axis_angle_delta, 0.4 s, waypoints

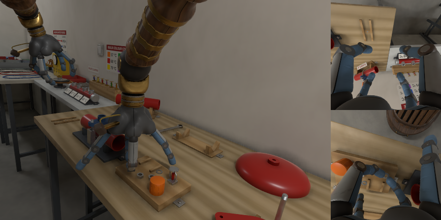R 498 -182 916, 0 0 -100, 50 87 0, 12, tips 0 -16 162, 131 0 170, 0 16 161, -128 0 171. L 500 404 1087, 39 15 -91, -70 69 -19, 110, tips 0 65 179, 64 0 179, 0 -65 179, -65 0 178. Base. Camera 199 -593 1238, 69 67 -29, 71 -69 9

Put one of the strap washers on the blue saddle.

right position: 0.0 -0.1 1.6; rotation: -0.22 0.84 -0.49 0.1; gripper: 0.0; thumb: 0.0 0.2 -0.1; index: 0.1 0.0 -0.1; middle: 0.0 -0.3 -0.2; ring: 0.7 0.0 0.4
left position: 0.0 0.0 0.0; gripper: 11.0; thumb: 0.0 0.0 0.0; index: 0.0 0.0 0.0; middle: 0.0 0.0 0.0; ring: 0.0 0.0 0.0
base: 0.0 0.0 0.0
